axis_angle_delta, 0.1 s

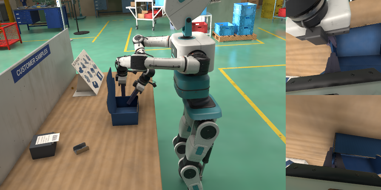R 440 -93 41, 58 -3 -82, 5 100 -1, 9. L 473 -90 98, 6 -20 -98, 6 98 -20, 0. Base. Camera 370 1442 820, -2 -90 -43, -100 5 -6

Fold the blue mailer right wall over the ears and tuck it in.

right position: 0.0 -0.2 0.1; gripper: 2.2
left position: -0.4 0.5 -2.5; rotation: 0.94 0.30 -0.18 1.6
base: 0.0 0.0 0.0
